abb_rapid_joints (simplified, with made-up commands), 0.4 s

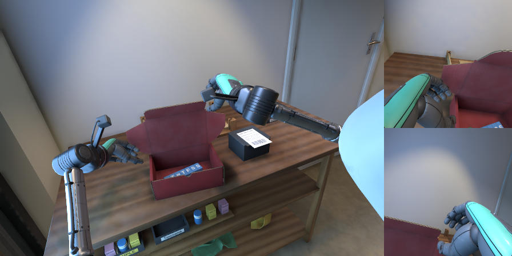R joints 81 23 -58 109 -2 -87 82, 639 -24 280, 73 16 -66, 67 -34 66, 36, tips 15 21 125, 21 72 125, 4 72 125, -13 72 121, -27 75 109. L joints 55 26 -6 81 56 -72 32, 692 215 132, 13 -73 -67, -99 -17 0, 38, tips 9 -20 124, 21 -72 125, 4 -73 125, -12 -73 122, -27 -75 109. Torso joints 179. Base. Camera 108 218 507, 83 -28 -48, -36 -93 -10
T_ROB_R: MoveAbsJ [81.2,23.2,-57.7,109.4,-1.5,-86.8,82.1], v10, fine, tool0;
T_ROB_R: g_MoveTo 35.9;
T_ROB_R: Set_thumb [15.1,21.0,124.6];
T_ROB_R: Set_index [21.2,72.1,124.8];
T_ROB_R: Set_middle [4.4,71.8,125.0];
T_ROB_R: Set_ring [-12.6,72.4,121.3];
T_ROB_R: Set_little [-27.4,75.0,109.2];
T_ROB_L: MoveAbsJ [55.0,25.6,-5.8,81.1,56.2,-71.7,32.4], v10, fine, tool0;
T_ROB_L: g_MoveTo 37.8;
T_ROB_L: Set_thumb [9.0,-19.7,123.7];
T_ROB_L: Set_index [21.0,-72.4,125.4];
T_ROB_L: Set_middle [4.2,-72.6,125.2];
T_ROB_L: Set_ring [-12.4,-73.2,121.7];
T_ROB_L: Set_little [-27.4,-74.9,109.0];
Set_torso [178.7];
Set_base [0.0,0.0,0.0];

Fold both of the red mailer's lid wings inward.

T_ROB_R: MoveAbsJ [71.3,36.3,-42.9,116.5,15.5,-82.4,85.8], v300, fine, tool0;
T_ROB_R: g_MoveTo 36.2;
T_ROB_R: Set_thumb [15.2,20.9,124.6];
T_ROB_R: Set_index [21.1,72.7,125.2];
T_ROB_R: Set_ring [-12.6,72.5,121.2];
T_ROB_R: Set_little [-27.6,74.8,109.3];
T_ROB_L: MoveAbsJ [64.7,25.7,-6.5,69.1,57.8,-73.0,27.4], v150, fine, tool0;
T_ROB_L: g_MoveTo 36.2;
T_ROB_L: Set_thumb [14.4,-21.4,124.2];
T_ROB_L: Set_index [21.0,-72.5,125.4];
T_ROB_L: Set_middle [4.2,-72.3,125.2];
T_ROB_L: Set_ring [-12.4,-73.6,121.7];
T_ROB_L: Set_little [-27.3,-75.3,109.0];
Set_base [0.0,0.1,0.0];
